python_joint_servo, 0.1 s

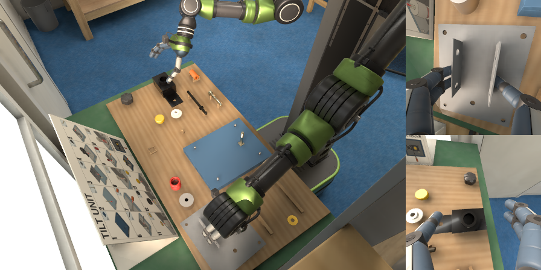R joints 28 -11 111 44 -82 45, 512 -336 130, 68 -19 -71, -4 -98 22, 110, tips 0 -64 145, 12 62 147, -12 62 146. L joints 8 38 40 5 -105 -7, 650 269 42, 24 -12 -96, -97 -7 -23, 64, tips 0 41 145, 12 -40 147, -12 -39 146. Torso joints 715. Base. Camera 793 457 886, -27 -49 -83, -85 53 -4
right.servo_j([0.483, -0.195, 1.938, 0.764, -1.427, 0.782])
right.gripper.move(0.110)
right.move_thumb(0.000, -0.064, 0.145)
right.move_index(0.012, 0.062, 0.147)
right.move_middle(-0.012, 0.062, 0.146)
left.servo_j([0.137, 0.661, 0.697, 0.081, -1.827, -0.130])
left.gripper.move(0.064)
left.move_thumb(0.000, 0.041, 0.145)
left.move_index(0.012, -0.040, 0.147)
left.move_middle(-0.012, -0.039, 0.146)
torso.move(0.715)
base.move(0.000, 0.000, 0.000)

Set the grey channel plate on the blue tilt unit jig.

right.servo_j([0.485, -0.197, 1.940, 0.765, -1.428, 0.780])
right.move_index(0.012, 0.063, 0.147)
right.move_middle(-0.012, 0.063, 0.146)
left.servo_j([0.136, 0.640, 0.760, 0.084, -1.860, -0.126])
left.gripper.move(0.049)
left.move_thumb(0.000, 0.011, 0.138)
left.move_index(0.012, -0.017, 0.143)
left.move_middle(-0.012, -0.014, 0.141)
